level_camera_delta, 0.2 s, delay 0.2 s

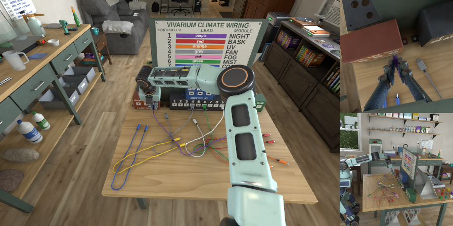R -91 607 676, 1 92 40, 100 0 -4, 12. Base. Camera 669, 0 70 72, 100 0 0

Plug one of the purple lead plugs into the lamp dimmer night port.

R500500510500500500488
